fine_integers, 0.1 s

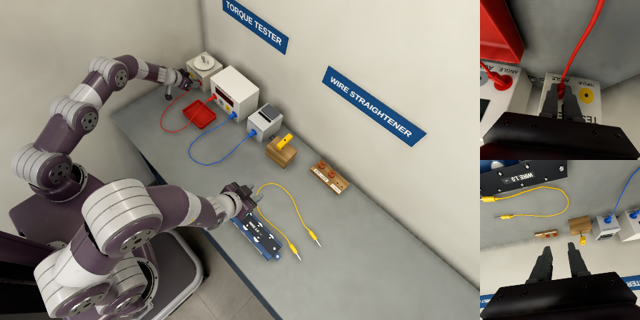R 472 -211 217, 74 0 -67, 0 100 0, 32. L 693 409 54, 71 1 -71, -1 100 1, 14. Base. Camera 222 -388 996, 33 33 -88, 74 -67 3
47195,-21050,21681,37,23039,-22,3180,69287,40918,5363,-35,23559,105,1354,0,0,0

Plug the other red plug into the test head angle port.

47245,-21044,21665,42,23042,-8,3180,69218,40854,5230,-39,23573,96,3154,10,5,-4
